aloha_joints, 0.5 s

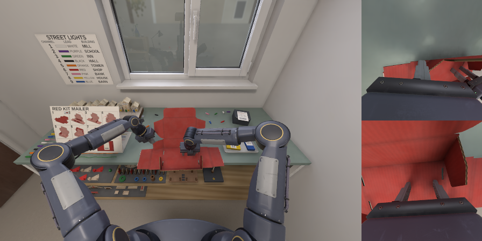R joints 10 56 45 98 -75 61 68, 505 -51 756, 21 1 -98, 3 -100 0, 59. L joints 39 59 61 81 -49 64 29, 565 173 788, 8 -43 -90, 3 -90 43, 0. Torso joints 388. Base. Head 0 40. Camera 56 1 1412, 76 0 -64, 0 -100 0
[0.674, 1.026, 1.057, 1.418, -0.864, 1.117, 0.498, 0.00, 0.174, 0.977, 0.784, 1.714, -1.305, 1.072, 1.191, 0.53, 0.388, 0.000, 0.000, 0.000, -0.001, 0.700]

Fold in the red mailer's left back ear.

[0.513, 0.805, 0.921, 1.781, -1.154, 0.817, 1.003, 0.00, 0.173, 0.994, 0.771, 1.715, -1.320, 1.059, 1.198, 0.54, 0.387, 0.000, 0.000, 0.000, -0.001, 0.700]
